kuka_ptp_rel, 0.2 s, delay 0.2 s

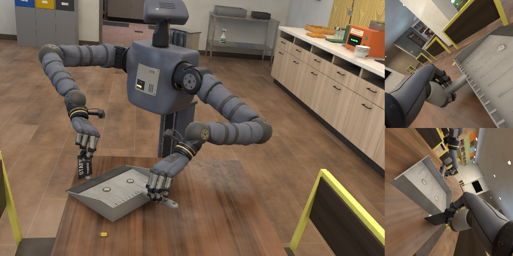R joints 95 10 -107 87 61 -16 13, 572 173 67, 44 28 -86, 6 94 34, 0, tips 14 39 123, 23 48 125, 7 51 125, -10 43 56, -22 42 51. L joints 5 72 1 107 57 -51 11, 551 468 54, 28 11 -95, -96 12 -27, 19, tips 15 -27 124, 20 -61 125, 4 -60 125, -13 -60 121, -27 -58 109. Torso joints 595. Camera 1246 1041 661, -76 -52 -39, -60 79 11

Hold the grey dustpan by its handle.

R: PTP_REL {A1 0.00, A2 -0.06, A3 -0.07, A4 -0.10, A5 0.09, A6 0.07, A7 -0.06}
R: SET_middle({middle_x 0.4, middle_y 1.8, middle_z 1.0})
L: PTP_REL {A1 -0.52, A2 -0.27, A3 0.57, A4 -1.06, A5 2.20, A6 0.81, A7 -1.02}
L: GRIP(3.8)
